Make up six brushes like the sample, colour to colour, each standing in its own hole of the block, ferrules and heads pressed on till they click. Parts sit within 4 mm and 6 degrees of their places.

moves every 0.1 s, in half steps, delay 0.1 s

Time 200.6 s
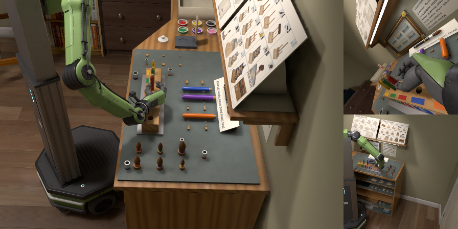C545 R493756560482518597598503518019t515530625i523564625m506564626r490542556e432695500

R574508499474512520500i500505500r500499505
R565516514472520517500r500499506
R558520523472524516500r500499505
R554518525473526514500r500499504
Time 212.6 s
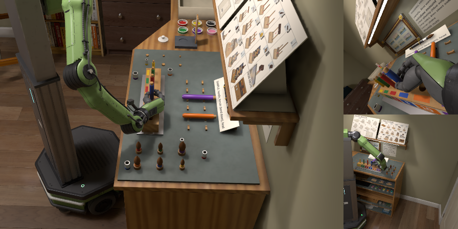C545 R489759552483519597598499517016t515529625i524560625m506560626r490543556e431695501

R508488477502496500500t500497500i500504500m500504500
R520480456500492502500i500504500m500505500r500499504
R549482446491498507500t500495499i500508500m500508499r500498506
R575492451479506510500r500497507
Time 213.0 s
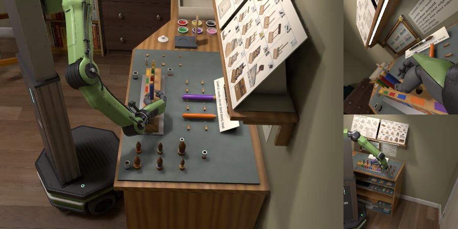C545 R491757547480519596598500520023t515526625i524564625m507565626r490543557e434694500

R586504464473514512500t500497500m500504500r500499505
R583514476471520511500r500500504
R576520483471522511500
R570520486469524509500
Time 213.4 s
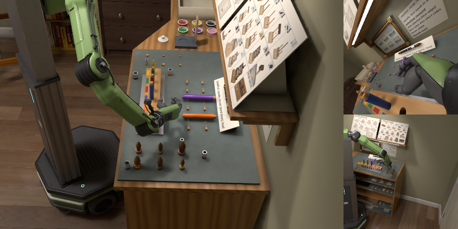C545 R509758538487536592599512509034t515522624i524571625m507571625r490541565e444686498

R565520488469524507500
R563518492471526507500
R559516495473526506500
R553516497473528506500
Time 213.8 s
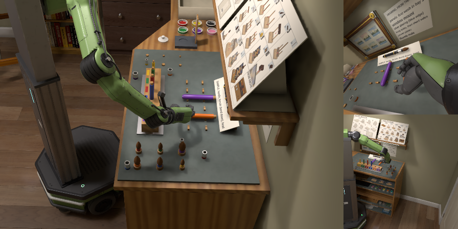C545 R523763535500554584598518488034t515522624i524571625m507571625r490541566e448682497

R546512500472528503500
R540510502472528501500
R534506505474530502500
R528504507476530500500
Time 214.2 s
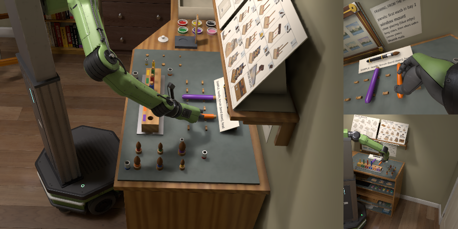C545 R533766534514570570592516465034t515522624i524571625m507571625r490541566e451680497

R521500508476530498500
R517498508476530498500
R511494507476532498500
R509494509476532498500
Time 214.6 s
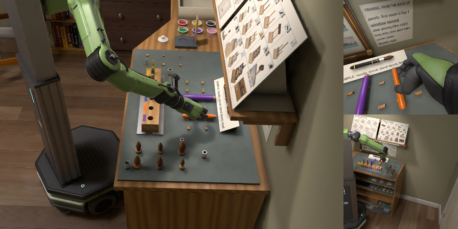C545 R538766535529580553582507444034t515522624i524571625m507571625r490541566e451683498

R507496511476532500500
R507496511476532502500
R505498511477532506500
R507498511479530510500
